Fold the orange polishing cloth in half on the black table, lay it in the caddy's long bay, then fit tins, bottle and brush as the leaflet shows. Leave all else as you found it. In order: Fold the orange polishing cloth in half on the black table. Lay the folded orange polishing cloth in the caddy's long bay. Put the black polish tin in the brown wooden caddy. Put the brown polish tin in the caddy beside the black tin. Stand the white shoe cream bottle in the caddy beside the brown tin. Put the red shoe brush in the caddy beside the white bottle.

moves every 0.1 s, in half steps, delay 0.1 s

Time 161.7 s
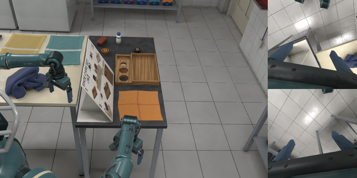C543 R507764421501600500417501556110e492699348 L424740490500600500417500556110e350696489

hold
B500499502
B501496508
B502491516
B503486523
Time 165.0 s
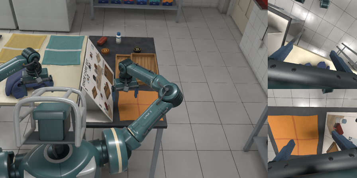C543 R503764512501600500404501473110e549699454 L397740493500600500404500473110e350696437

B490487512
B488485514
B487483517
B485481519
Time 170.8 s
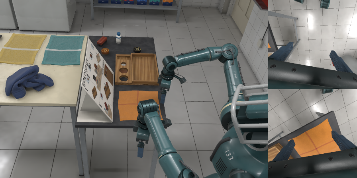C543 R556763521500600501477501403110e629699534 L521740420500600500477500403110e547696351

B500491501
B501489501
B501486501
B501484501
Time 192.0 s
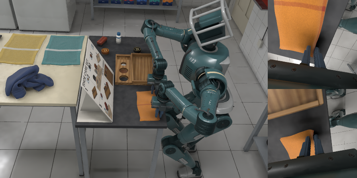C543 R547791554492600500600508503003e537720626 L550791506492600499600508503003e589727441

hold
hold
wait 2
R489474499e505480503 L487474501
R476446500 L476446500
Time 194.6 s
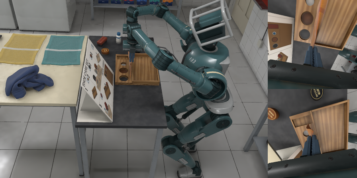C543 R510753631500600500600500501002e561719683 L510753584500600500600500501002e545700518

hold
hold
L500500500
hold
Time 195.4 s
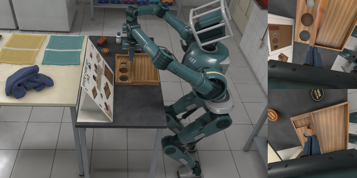C543 R510754631500600500600500502002e561719684 L510754584500600500600500501002e545701518

R522554516 L530552516
R549550513500498500500e536518535 L553550512500498500500
R568548507 L569548506e504492489
R572548503 L572548503
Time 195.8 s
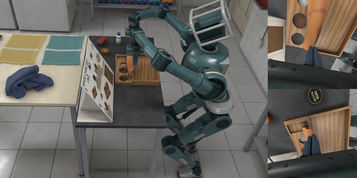C543 R518766634500600500600500504002e567724690 L520765587500600500600500504002e545702517

R572552503502500499500 L572550503
R568554504 L569554503
R561554502 L564552503
R555550502 L555550502
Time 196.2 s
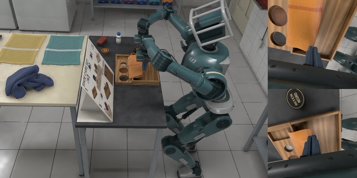C543 R533777635500600500600500504002e576729697 L535777587500600500600500504002e545702516

R549546502 L548548503
R541542501 L542544503
R531536502 L534534499
R523526501 L526526499
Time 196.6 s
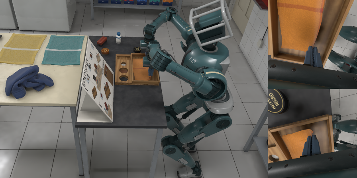C543 R542786635500600500600500504002e581733700 L544786588500600500600500504002e544703518

R514514501 L514514501
hold
hold
hold
R504498502500500500515 L503496500500500500515
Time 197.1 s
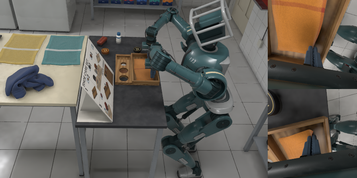C543 R544788635500600500600500504002e582734700 L546788588500600500600500504002e544703519

R508492501500500500523 L506492500500500500523
R508482501 L508484501
R506472500500500500513 L506474500500500500515
R506462500 L504462499
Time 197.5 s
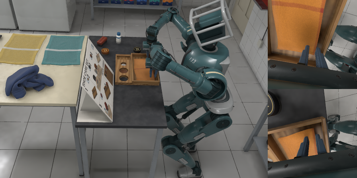C543 R545785635500600500600500504029e583733701 L547785588500600500600500504028e545702519

R504456499 L503456500e515476492
R503470500 L503470500
R500490500
hold
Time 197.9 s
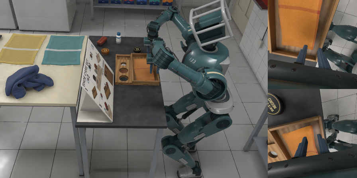C543 R546778635500600500600500504030e583732700 L548778588500600500600500504030e547698518

hold
R500488500 L499480496
R497474503500500500504 L498462486
R491464511500504500500e506482500 L496462459
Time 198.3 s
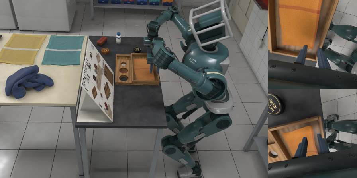C543 R545777635500600500600500504030e583731700 L547775587500600500600500504030e547697515

R485464519500510500512e507488502 L493474434
R477474528500516500500e512494505 L491482423
R472490538500522500510e511504504 L491486420
R468500542500526500500e511506504 L491490420
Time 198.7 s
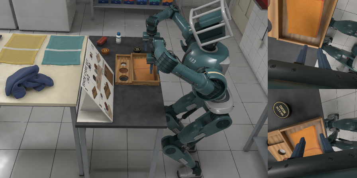C543 R542770640500600500600500495048e585730701 L546770574500600501600500504030e550695499

R466504543502526499510 L491490420
R466504543502526499500 L491490420
R466506543500526500509 L491488420
R465506545500524500500 L491488420e536508426
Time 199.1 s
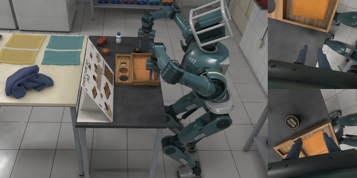C543 R534771649501600500597499475067e587731702 L544768556500600501600500504030e556698482

R465504545500524500509 L491490420
R466504543501524502500 L492490419
R468506539501524502505 L491490420
R472504532501520502500 L490490429
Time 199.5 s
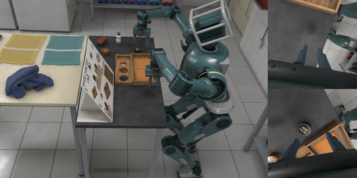C543 R527772659500600500591500458083e587732702 L543765539500600501600499504030e565702466

R480502523500514500500 L494492442
R491500514 L496496466
L498498489
hold
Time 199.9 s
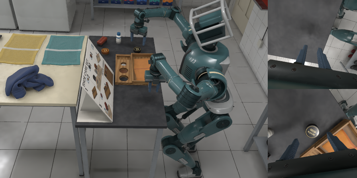C543 R523772663500600500587499451084e587732702 L542764529501600501600499503030e569705459

L500500500498498501500
hold
L501500502500500500500
R499504498500500500497
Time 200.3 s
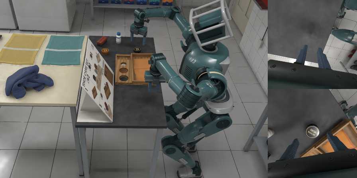C543 R523772663500600500587500451084e587732702 L542764529500600500600500504030e569705460

R499520498500502500497
R499538498502502499497
R497552497500500500497
R497558497501500502500
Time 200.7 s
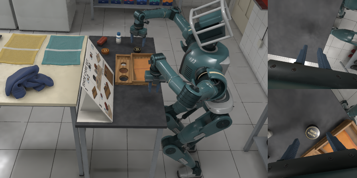C543 R523778663501600500587500450078e587733702 L542764529500600500600500504030e569705460

R499552498501500502497
R500540500
R500524500500500500497
hold
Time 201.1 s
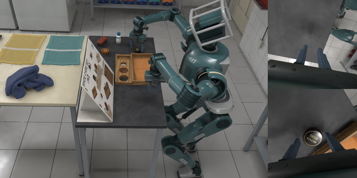C543 R523788662500600500587500450072e587736702 L542764529500600500600500504030e569705460

hold
R500498500500500500497
R500498500500500500497
R500500500500500500497
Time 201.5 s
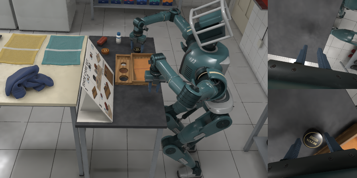C543 R523788662500600501587500450069e587736702 L542764529500600500600500504030e569705460

hold
R500500500500500500497
hold
R500500500500500500497
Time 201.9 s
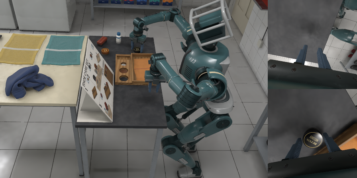C543 R523788662500600501587500450063e587736702 L542764529500600500600500504030e569705460

hold
R500500500500500500497
hold
R500500500500500500497
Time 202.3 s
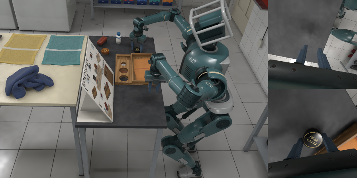C543 R523788662500600501587500450057e587736702 L542764529500600500600500504030e569705460

hold
R500500500500500500497
hold
R500500500500500500497
R500500500500500500497
R500500500500500500497
R500500500500500500497
R500500500500500500497
R500496500500500500497
R500474500500500500497
R499450496500500500497
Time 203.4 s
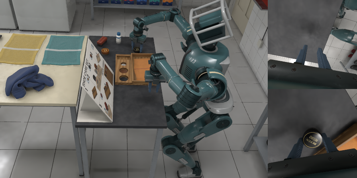C543 R523788662500600501587500450055e587735702 L542764529500600500600500504030e569705460

R492436473500502500497
R484436445499504498497e456470480
R477458419499506498497e438468469 L499500498
R472484402500508500497e427474460 Le504494502
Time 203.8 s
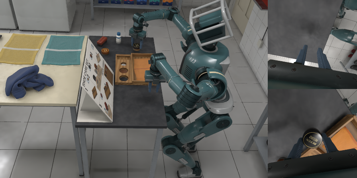C543 R520775654500600500586500448055e579730698 L542764529500600500600500504030e569705460

R468498395500510500497e424478453
R468500395500510500500
R468500395500508500500
R470500393500508500500
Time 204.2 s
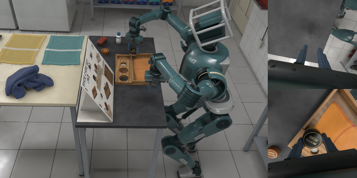C543 R514774632500600501582500443055e562726686 L541764529500600500600500504030e570704460

R470500393500508500497
R470498393498508501497e438486424
R471498395498508501497e443484417
R470500396500510500497e447490413
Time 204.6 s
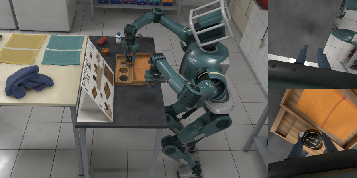C543 R508774609500600500578500438055e548723670 L541764529500600500600500504030e570704460

R468502395500510500497e453498411
R471502400498508501497e462498411
R477510422498506501497e475504432
R485518449498504501497e484506455
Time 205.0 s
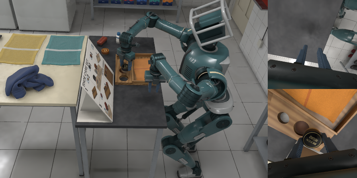C543 R502775587500600500574500433055e539723651 L541764529500600500600500504030e570704460

R493514477500502500497
R498506494500500500497
R500500500498500501497
R500500500498500501497
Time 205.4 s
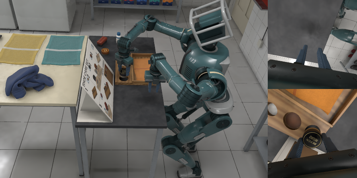C543 R500777582500600500573500432055e538723648 L541764529500600500600500504030e570704460

R500502500500500500497
R501512502500500500497
R501522502500500500497
R500524500
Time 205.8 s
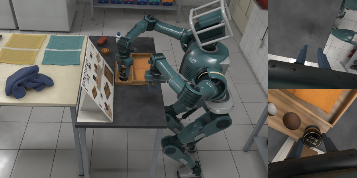C543 R501779582500600500573500432055e538725649 L541764529500600500600500504030e570704460

R500520500
R500518500500500500497
R498518501500500500497
R500520500500500500497
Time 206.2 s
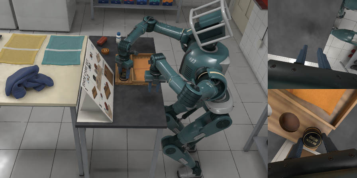C543 R501784582500600500573500432055e538727649 L541764529500600500600500504030e570704460

R500518500500500500497
R500510500500500500497
R500504500500500500497
hold
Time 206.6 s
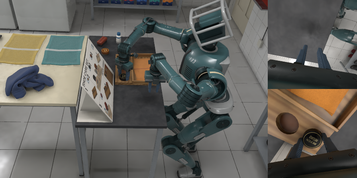C543 R500786582500600500573500432055e538728649 L542764529500600500600500504030e570704460

hold
R500502500500500500511
R500500500
hold
hold
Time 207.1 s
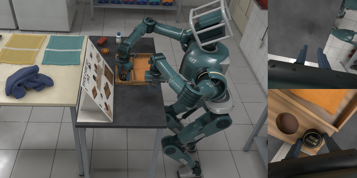C543 R500787582500600500573500432066e538728649 L541764529500600500600500504030e570704460

hold
hold
R500476500
R498450504
R492432521
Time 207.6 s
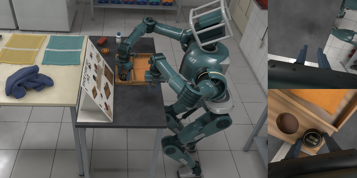C543 R500783582500600500573500432066e538726649 L541764529500600500600500504030e570704460

R482434543498500501504e513464521
R469456567
R462484587497500503500
R459500595
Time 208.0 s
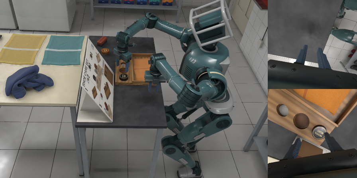C543 R495772593499600499573500432070e541722657 L542764529500600500600500504030e570704460

R458502598497502503505
R459500595497502503500
R457500596497502503500e519504537
R457502596497502503500e516502531
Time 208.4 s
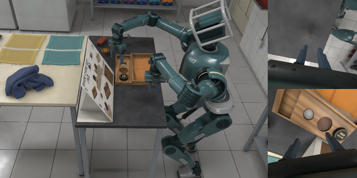C543 R486772614497600496572499431075e545725666 L542764529500600500600500504030e570704460

R457500596498502504505e514504525
R457500596498500504500
R459500595498500504500
R459502595497502503500
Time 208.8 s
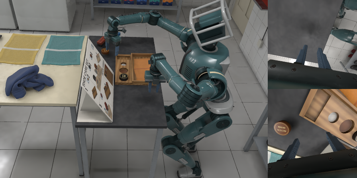C543 R477772635495600495572499431080e548726670 L542764529500600500600500504030e570704460

R459502592497502503504
R462500581
R472500565500500503500
R484500536
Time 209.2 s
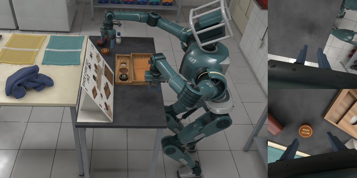C543 R469772654495600493571499430084e546728668 L541764529500600500600500504030e570704460

R494500511
hold
hold
R497518497501502502497
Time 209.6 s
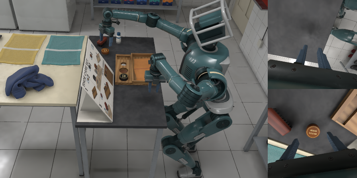C543 R467772656494600493571499430084e545728667 L541764529500600500600500504030e570704460

R495540494501502502497e501510504
R494554490501502502497
R494558490
R496554493500500500497
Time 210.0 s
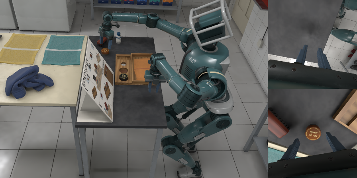C543 R466781655493600494571501429079e545732668 L541764529500600500600500504030e570704460

R497542497
R499522498500500500497
hold
hold
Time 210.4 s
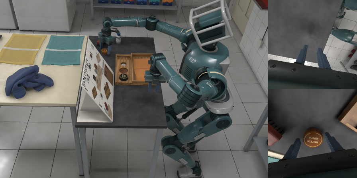C543 R466788654493600493571500429073e545735668 L541764529500600500600500504030e570704460

R500500500500500500497
R500500500500500500497
R500500500500500500497
hold
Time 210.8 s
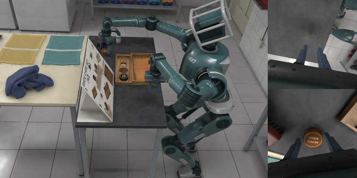C543 R466788654493600493571501429067e545735668 L541764529500600500600500504030e570704460

R500500500500500500497
hold
R500500500500500500497
hold
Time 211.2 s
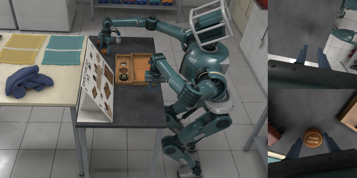C543 R466788654493600493571501429061e545735668 L541764529500600500600500504030e570704460

R500500500500500500497
hold
R500500500500500500497
hold
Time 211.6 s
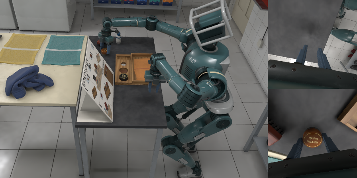C543 R466788654493600493571500429056e545735668 L541764529500600500600500504030e570704460

R500500500500500500497
hold
R500500500500500500497
R500500500500500500497
R500500500500500500497
R500500500500500500497
R500500500500500500497
R500496500500500500497
R500478500500500500497
R503454497500500500497
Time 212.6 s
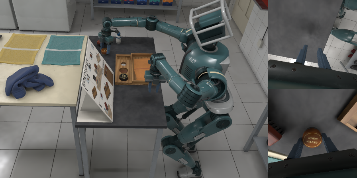C543 R466787654493600493570500429055e545734668 L541764529500600500600500504030e570704460

R511436482498498501497
R524434463500498500497
R536456441500498500497e520472523
R547482426500498500497
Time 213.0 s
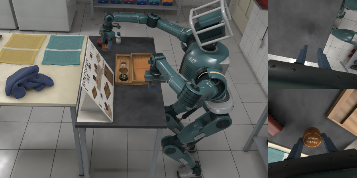C543 R470774647492599493571501430055e547728670 L541764529500600500600500504030e570704460

R555498417
R554500416500498497500
R552500414
R552498414499498498497e500490497
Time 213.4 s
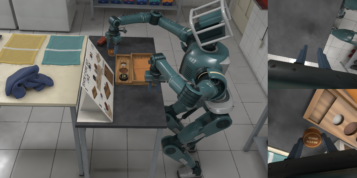C543 R482774629493600493572501431055e550727673 L541764529500600500600500504030e570704460

R554498416500496500497
R554500416500496500497
R554502416
R550504421499498498497
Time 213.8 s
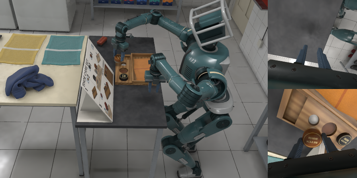C543 R494774611492599493573501432055e548725671 L541764529500600500600500504030e570704460

R538512440499498498497
R524518463499498498497
R510514484500500500497
R502504496500500500497e499492496
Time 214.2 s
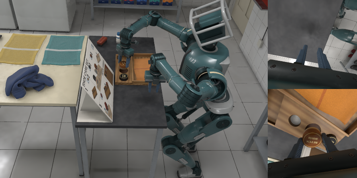C543 R500777602493599493574501433055e546726668 L541764529500600500600500504030e570704460

R500500500e500490497
R500498500500500500497e500498500
R500500500500500500497
hold
